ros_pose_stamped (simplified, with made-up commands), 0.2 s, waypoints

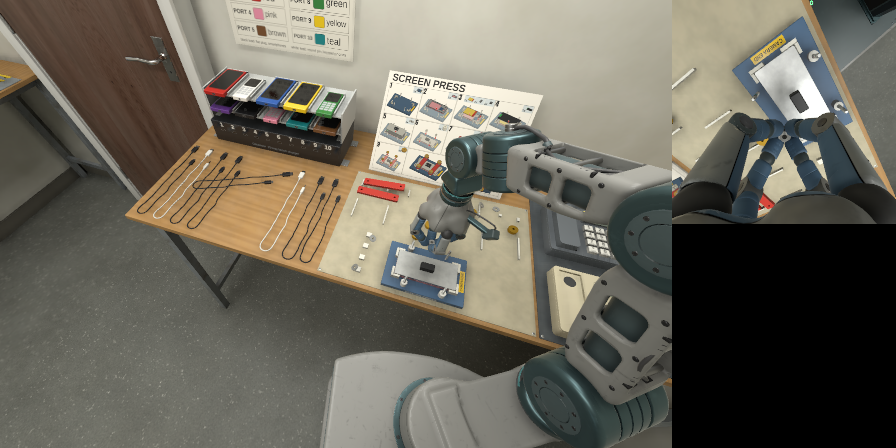R 432 -3 100, 0 1 -100, -2 100 1, 10, tips 0 -14 157, 15 0 157, 0 15 157, -14 0 157. Base. Camera 13 173 690, 59 8 -80, 13 -99 0
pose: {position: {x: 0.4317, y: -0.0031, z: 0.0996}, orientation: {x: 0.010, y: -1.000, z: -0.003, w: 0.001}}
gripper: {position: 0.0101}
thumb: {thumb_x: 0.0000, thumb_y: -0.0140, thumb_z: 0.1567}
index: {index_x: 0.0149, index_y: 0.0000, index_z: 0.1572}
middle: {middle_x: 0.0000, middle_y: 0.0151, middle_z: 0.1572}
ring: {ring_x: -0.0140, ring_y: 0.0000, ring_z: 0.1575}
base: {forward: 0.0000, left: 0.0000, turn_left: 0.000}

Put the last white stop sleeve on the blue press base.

pose: {position: {x: 0.4376, y: -0.0467, z: 0.0925}, orientation: {x: -0.111, y: -0.994, z: -0.004, w: 0.001}}
gripper: {position: 0.0000}
thumb: {thumb_x: 0.0000, thumb_y: -0.0077, thumb_z: 0.1535}
index: {index_x: 0.0025, index_y: 0.0000, index_z: 0.1511}
middle: {middle_x: 0.0000, middle_y: 0.0042, middle_z: 0.1515}
ring: {ring_x: -0.0020, ring_y: 0.0000, ring_z: 0.1511}
